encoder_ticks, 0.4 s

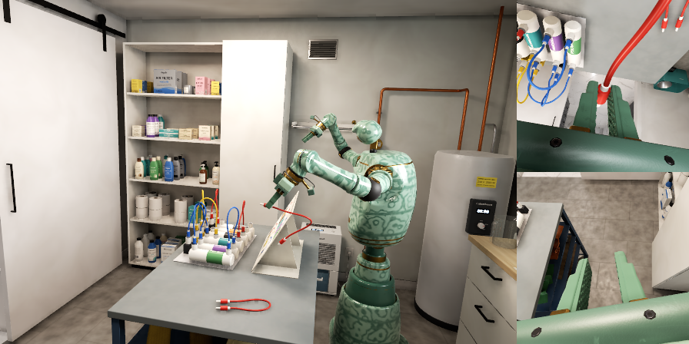R joints 105 76 -43 113 -130 120 -19, 434 -379 488, 73 13 -67, 24 -97 8, 28. L joints 94 77 -59 59 -121 98 125, 515 654 321, 58 -5 -81, 9 100 0, 13. Torso joints 351. Base. Camera 373 1809 642, 16 -97 -17, -98 -17 4
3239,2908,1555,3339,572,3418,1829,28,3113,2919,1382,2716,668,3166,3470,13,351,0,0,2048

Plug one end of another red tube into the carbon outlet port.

3237,2909,1555,3337,573,3416,1828,29,3114,2919,1382,2717,666,3167,3472,0,351,-1,-24,2097
